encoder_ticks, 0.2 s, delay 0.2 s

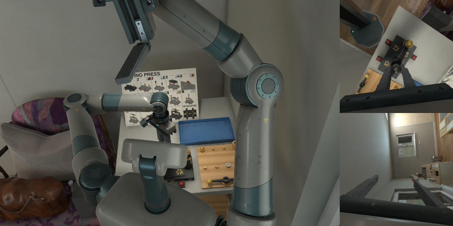R joints 144 -8 -47 63 51 86 53, -2 -6 1904, -93 -35 9, 1 -25 -97, 128. L joints 89 55 -88 123 -90 91 48, 504 277 1038, 0 0 -100, 32 95 0, 31. Torso joints 783. Base. Camera -316 -307 2119, 63 41 -66, 49 -87 -7
3681,1951,1511,2770,2627,3031,2651,128,3058,2679,1043,3445,1020,3080,2598,31,783,0,0,2048

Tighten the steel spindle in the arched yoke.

3681,1952,1511,2771,2627,3030,2651,128,3059,2678,1040,3443,1022,3079,2021,0,783,0,0,2048
